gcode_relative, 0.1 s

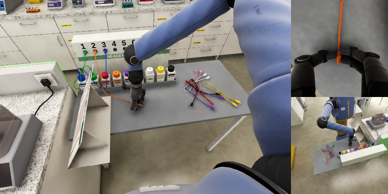R 648 -108 808, 0 0 -100, 84 -55 0, 5, tips 0 -17 158, 15 8 160, -15 13 160. Base. Camera 132 -24 1510, 62 -16 -77, -25 -97 0

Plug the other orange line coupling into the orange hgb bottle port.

G91 G1 X-0.1 Y-0.1 Z4.4 A0.0 B0.0 C0.0 S0.0
